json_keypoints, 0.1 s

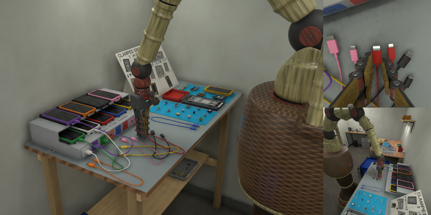R 610 4 27, -1 -1 -100, -26 -97 1, 15. Base. Camera -38 994 662, 45 -80 -40, -87 -50 1
{"arm": {"points": [611.2, 4.3, 146.7, 614.5, 20.3, 26.6, 605.6, -13.3, 26.9]}, "base": [0.0, 0.0, 0.000]}

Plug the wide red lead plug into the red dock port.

{"arm": {"points": [636.2, -1.6, 162.1, 636.5, 7.4, 42.0, 633.5, -12.8, 42.2]}}
